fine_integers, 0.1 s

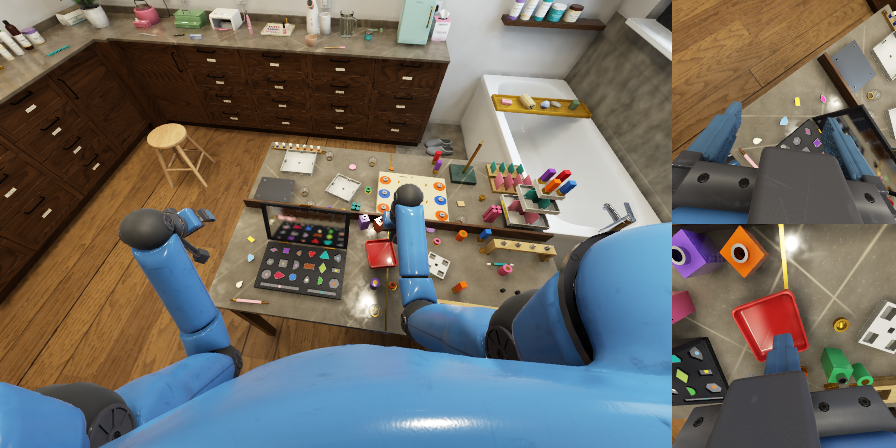R 480 -283 111, 1 1 -100, -23 -97 -1, 0. L 505 302 306, 55 11 -83, 41 -90 15, 94. Base. Camera 98 -12 864, 53 -10 -84, -18 -98 0
47956,-28307,11097,-31095,3692,-84,0,50467,30192,30556,29005,6924,9195,9400,0,0,0

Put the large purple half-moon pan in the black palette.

49054,-35054,11051,-31210,3454,-81,0,50490,30172,30551,29013,6929,9194,9400,7,-9,-2
